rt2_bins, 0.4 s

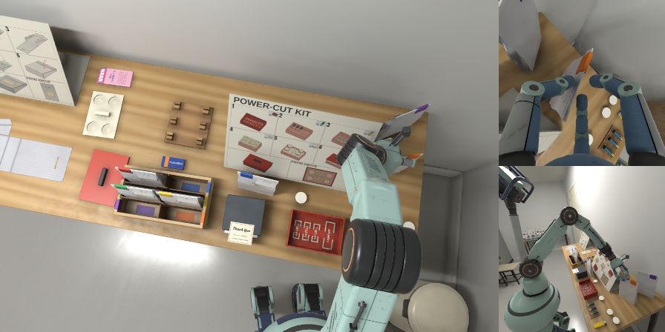R 489 -302 187, 7 -70 -71, -99 -10 1, 26, tips 0 -20 147, 18 11 147, -19 11 147. Base. Camera 272 140 1222, 21 -1 -98, -6 -100 0

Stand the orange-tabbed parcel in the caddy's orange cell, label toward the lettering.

0 128 127 119 128 128 128 234 128 131 128 123 125 128 132 125 128 128 128 128
